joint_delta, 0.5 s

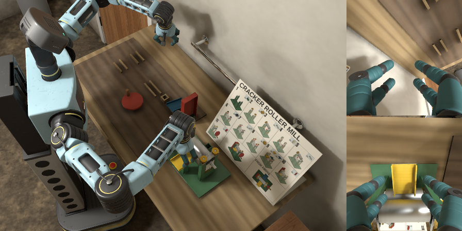R joints 124 68 -120 112 -78 85 110, 440 -298 987, 2 2 -100, -35 93 1, 64, tips 19 -40 131, 19 40 131, -19 40 131, -19 -40 131. L joints 113 42 -106 92 -91 98 -156, 534 261 1043, 13 31 -94, -92 38 0, 35, tips 19 25 131, 19 -25 131, -19 -25 131, -19 25 131. Torso joints 675. Base. Camera 251 -876 2119, 15 55 -82, 96 -27 -1

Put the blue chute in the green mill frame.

R540490513484536544494501t500500500i500501500m500501500r500500500 L498500499500499498501499t500500500i500500499m500500500r500500500 T501 B500500500
